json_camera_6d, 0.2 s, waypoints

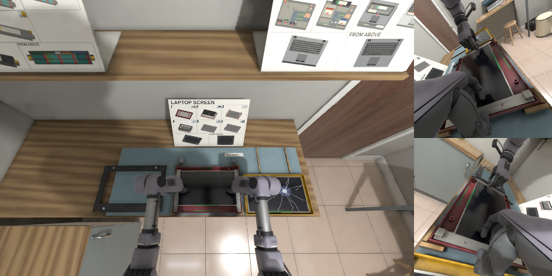R 160 283 838, 5 50 87, -97 -20 17, 13, tips 16 27 108, 23 65 110, 5 43 74, -11 40 66, -27 37 59. L -155 280 839, -4 50 86, -97 19 -16, 12, tips 15 -27 108, 23 -65 110, 5 -43 74, -11 -40 66, -27 -38 59. Base. Head 0 64. Camera 917, 0 -43 -90
{"right": {"position": [0.160, 0.283, 0.838], "rotation": [-0.254, 0.847, -0.468, -0.966, -0.195, 0.171], "gripper": 0.013, "thumb": [0.016, 0.027, 0.108], "index": [0.023, 0.065, 0.110], "middle": [0.005, 0.043, 0.074], "ring": [-0.011, 0.040, 0.066], "little": [-0.027, 0.037, 0.059]}, "left": {"position": [-0.155, 0.280, 0.839], "rotation": [0.241, 0.843, -0.481, -0.970, 0.188, -0.155], "gripper": 0.012, "thumb": [0.015, -0.027, 0.108], "index": [0.023, -0.065, 0.110], "middle": [0.005, -0.043, 0.074], "ring": [-0.011, -0.040, 0.066], "little": [-0.027, -0.038, 0.059]}, "base": [0.000, 0.000, 0.000], "head": [0.001, 1.121]}

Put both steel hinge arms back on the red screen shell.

{"right": {"position": [0.160, 0.277, 0.826], "rotation": [-0.254, 0.846, -0.469, -0.966, -0.196, 0.170], "gripper": 0.013, "thumb": [0.016, 0.027, 0.108], "index": [0.023, 0.066, 0.110], "middle": [0.005, 0.043, 0.074], "ring": [-0.011, 0.040, 0.066], "little": [-0.027, 0.037, 0.059]}, "left": {"position": [-0.155, 0.275, 0.827], "rotation": [0.240, 0.843, -0.482, -0.970, 0.188, -0.155], "gripper": 0.012, "thumb": [0.015, -0.027, 0.108], "index": [0.023, -0.065, 0.110], "middle": [0.005, -0.043, 0.074], "ring": [-0.011, -0.040, 0.066], "little": [-0.027, -0.038, 0.059]}, "base": [0.000, 0.000, 0.000], "head": [0.001, 1.121]}
